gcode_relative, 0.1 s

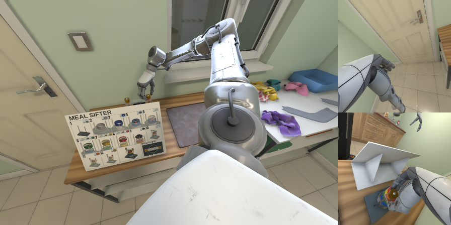R 560 -428 203, 1 1 -100, 3 100 1, 40, tips 14 23 134, 25 79 135, 7 79 136, -11 43 71. L 491 448 372, 0 0 -100, -100 0 0, 104, tips 9 10 133, 25 -112 135, 6 -113 135, -11 -113 131. Base. Head -51 45. Camera 105 -64 626, 44 -55 -71, -78 -62 0

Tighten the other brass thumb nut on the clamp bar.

T1 G91 G1 X-0.2 Y-0.4 Z-0.8 A0.1 B0.0 C11.8 S39.5
